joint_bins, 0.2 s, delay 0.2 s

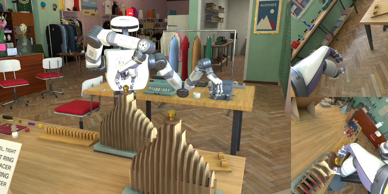R joints 125 -1 -127 62 125 -114 157, 557 -79 359, 0 0 -100, -36 -93 0, 40, tips 15 19 124, 24 74 125, 6 74 125, -10 40 62, -22 40 56. L joints -25 37 66 132 53 -100 11, 284 546 207, 0 0 -100, -88 -47 0, 23, tips 15 -28 124, 23 -66 126, 6 -66 125, -10 -40 66, -22 -39 60. Torso joints 673. Base. Camera 1807 -250 637, -94 20 -26, 21 98 -1

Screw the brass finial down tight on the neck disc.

135 135 133 152 109 143 100 105 128 128 128 128 128 128 128 128 128 128 128 129 128 128 128 128 128 128 128 128 128 128 61 128 128 128 128 128 128 128 128 128 128 128 128 128 128 128 129 128 128 128
